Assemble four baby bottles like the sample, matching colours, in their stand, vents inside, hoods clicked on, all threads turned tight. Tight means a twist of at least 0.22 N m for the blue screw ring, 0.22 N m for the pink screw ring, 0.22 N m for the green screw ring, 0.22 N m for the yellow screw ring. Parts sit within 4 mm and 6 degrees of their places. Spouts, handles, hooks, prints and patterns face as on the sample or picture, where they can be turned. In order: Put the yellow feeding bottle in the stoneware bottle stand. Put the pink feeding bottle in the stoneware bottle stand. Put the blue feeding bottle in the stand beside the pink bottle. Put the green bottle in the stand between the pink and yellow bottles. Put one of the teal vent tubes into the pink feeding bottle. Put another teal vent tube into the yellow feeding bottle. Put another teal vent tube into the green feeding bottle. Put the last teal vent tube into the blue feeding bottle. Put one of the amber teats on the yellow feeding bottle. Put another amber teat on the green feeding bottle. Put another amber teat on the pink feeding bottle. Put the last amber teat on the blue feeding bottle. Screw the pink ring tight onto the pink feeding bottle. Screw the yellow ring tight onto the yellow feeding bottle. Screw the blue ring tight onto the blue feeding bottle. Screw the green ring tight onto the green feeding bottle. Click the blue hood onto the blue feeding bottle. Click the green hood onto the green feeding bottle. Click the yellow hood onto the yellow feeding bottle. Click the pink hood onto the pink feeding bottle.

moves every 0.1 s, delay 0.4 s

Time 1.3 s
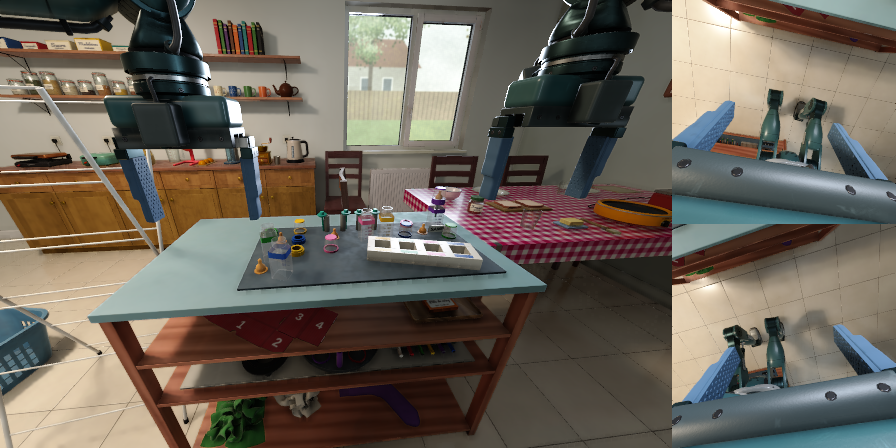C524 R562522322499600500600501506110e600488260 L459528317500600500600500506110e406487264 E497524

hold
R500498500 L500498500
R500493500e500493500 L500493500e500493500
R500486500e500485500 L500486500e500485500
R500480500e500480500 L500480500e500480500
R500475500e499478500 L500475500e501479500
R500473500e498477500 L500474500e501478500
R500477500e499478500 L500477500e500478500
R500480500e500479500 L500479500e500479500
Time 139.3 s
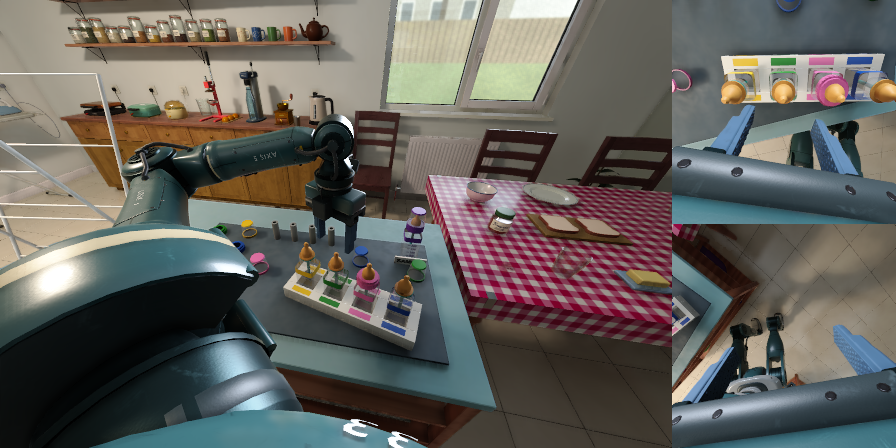C536 R612518242500600500569501428110e590484173 L496581344500600500579500439067e425542341 E546536

L451508518500482500500e471499466
L450508518500482500500e476502468
L451508518500482500500
L451508517500482500500
L451508517500482500500
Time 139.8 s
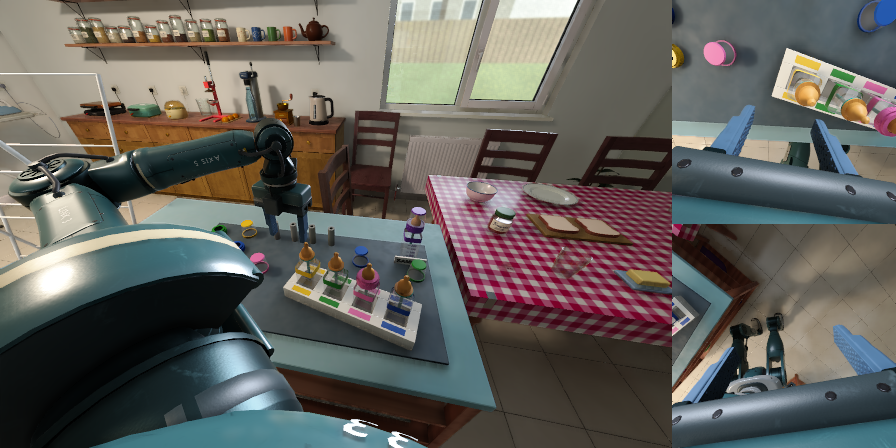C536 R612518242500600501569501428110e590484173 L470585354500600500595500469067e403540323 E546536

L451509518500482501500
L452511518500482501500
L453516517500482500500e495502489
L455521516501482500500
L460528515501482500500
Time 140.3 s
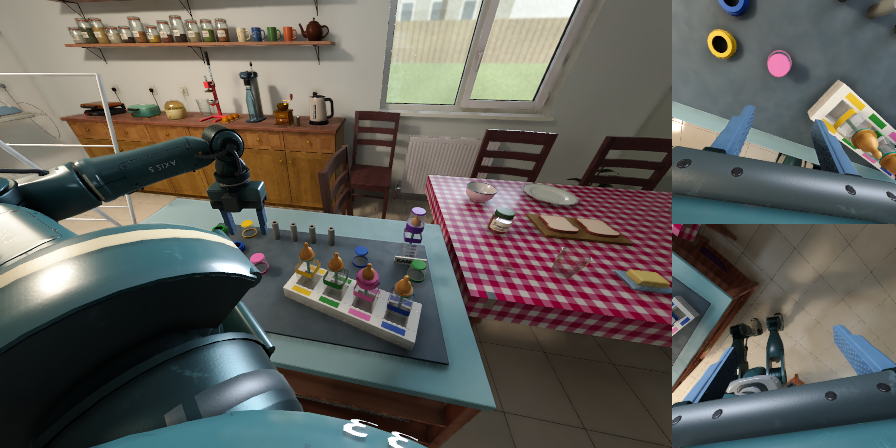C536 R612518242500600501569501428110e590484173 L440590364500600500600500506067e393539306 E546536

L465536513500482501500
L472542511500482500500
L480547508500482500500e503506508
L488545505500483500500e503508509
L495537503501486500500
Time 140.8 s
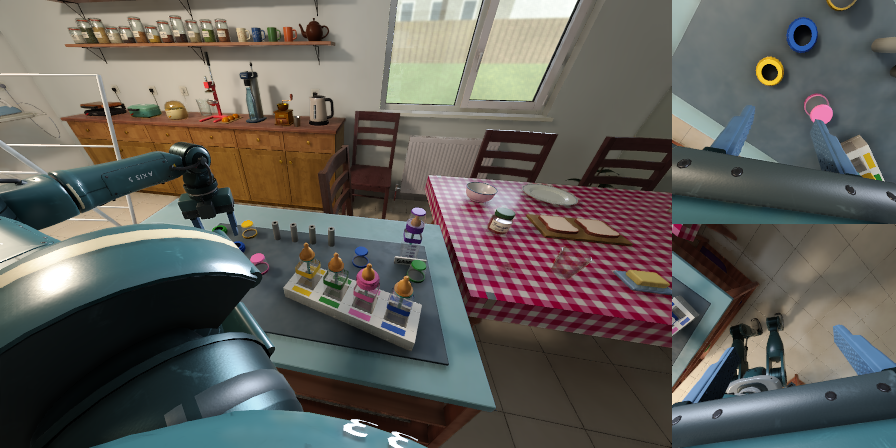C536 R612519242500600501569501428110e590484173 L417603373500600500592500539067e391540303 E546536

L498525502501491501500
hold
L500502500
hold
hold
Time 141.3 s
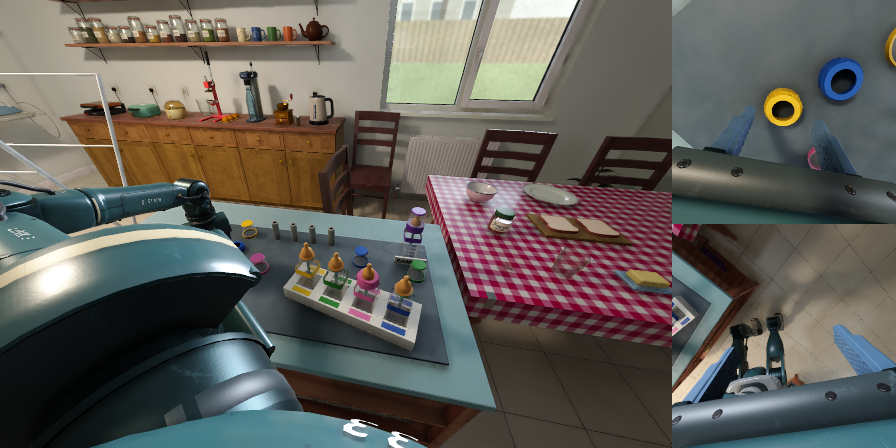C536 R612518242500600500569501428110e590484173 L411624375500600500578500562067e393542307 E546536

L500511499
L501521498500500499500
L501518499
L501509500
L500503500
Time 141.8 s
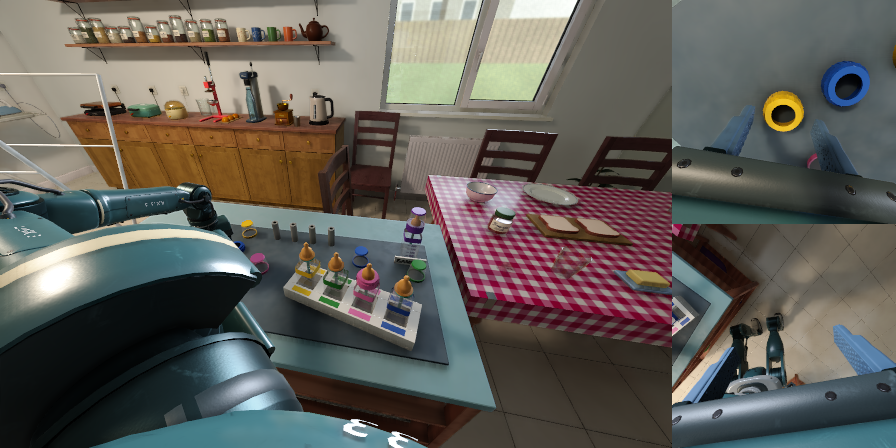C536 R612518242500600500569501428110e590484173 L411625375500600501578500562067e393542307 E546536

hold
hold
L500500500500500500480
hold
L500501500
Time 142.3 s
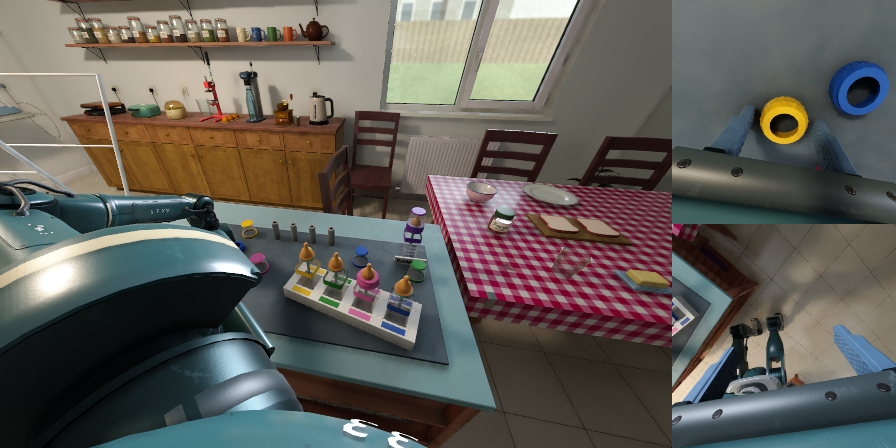C536 R612518242500600500569501428110e590484173 L411632375500600500578499562067e394543309 E546536

hold
hold
hold
L500501500500500500495
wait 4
L504491498500497500500
L510481497500493500500e496499492
L519474494500487500500e495500492
L527473492500483500500
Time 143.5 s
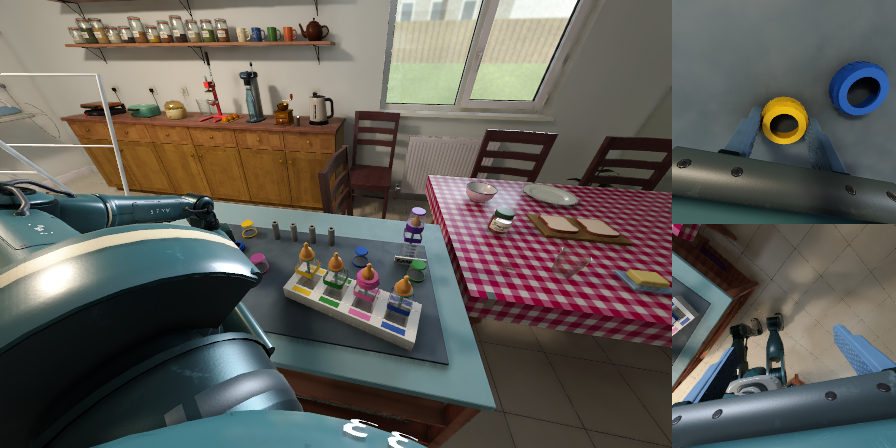C536 R612518242500600501569501428110e590484173 L411632375500600501578499562050e394543309 E546536

L531475491500481500500
L532476491499481500500
L533476491499481500500
L533476490500481500500
L533476490500481500500e502502504
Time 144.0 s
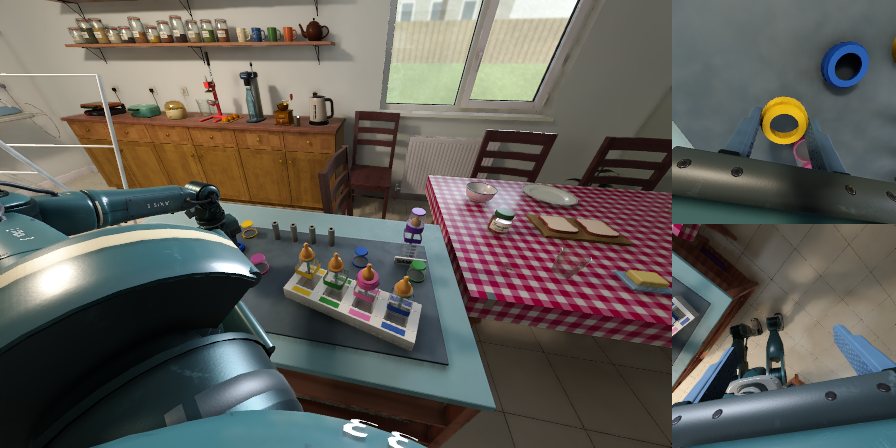C536 R612519242500600500569500428110e590484173 L422620371500600501561499580050e392542306 E546536

L533477490499481500500e503504507
L534477490499481500500
L534477491500481499500
L533477490500481500500
L533477490500480500500
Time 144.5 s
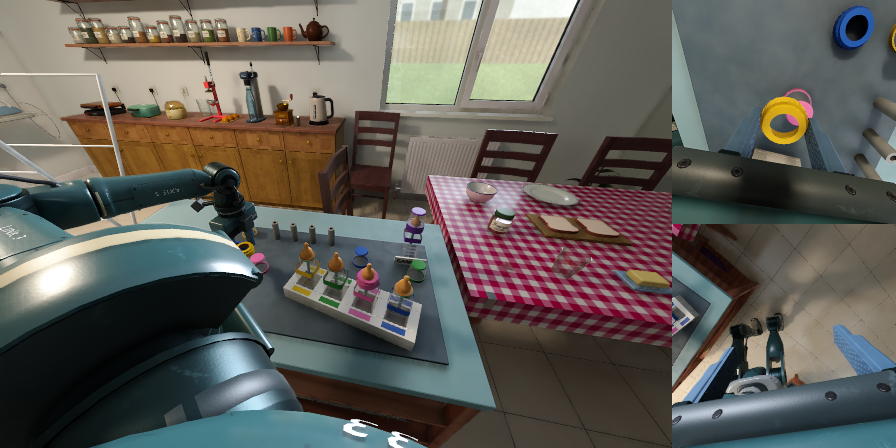C536 R612518242500600500569501428110e590484173 L438608367500600501533499595050e393540307 E546536

L534477490500480500500
L534478491500481500500
L534479490500481500500
L535480490500481499500
L536483490500481499500
